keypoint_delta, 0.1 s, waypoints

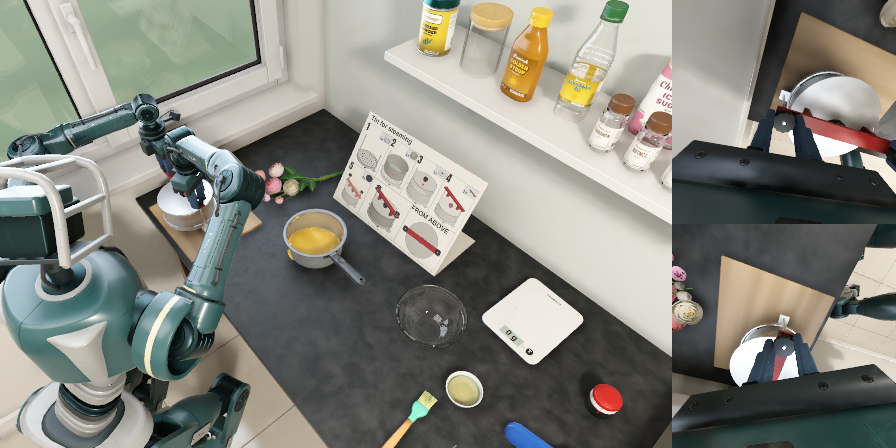R -378 949 934, 0 100 0, -32 0 -95, 26. L -499 950 1073, 1 100 0, 72 -1 -69, 26. Base. Camera 1091, 1 75 67, 100 -1 0

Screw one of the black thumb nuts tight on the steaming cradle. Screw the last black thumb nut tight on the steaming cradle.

R501502500501500508495499489 L499500500510500494494500507 B500500500
